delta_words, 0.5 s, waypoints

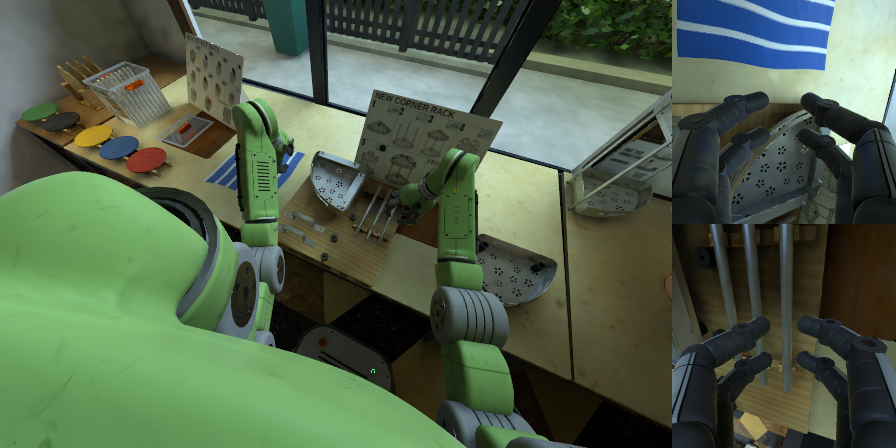R 196 596 413, -29 94 18, 85 34 -41, 22, tips 18 -19 147, 18 19 147, -18 19 147, -18 -19 147. L -172 499 562, -1 85 53, 32 -50 80, 27, tips 18 21 147, 18 -21 147, -18 -21 147, -18 21 147. Base. Camera 676, 0 85 53, 100 0 0

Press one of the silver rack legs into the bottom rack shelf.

R right 1 down 6 near 1 tipnear 2 tipleft 1 open 1t500500500i500500500m500500500r500500500 L near 1 tipaway 0t500500500i500500500m500500500r500500500 B500500500
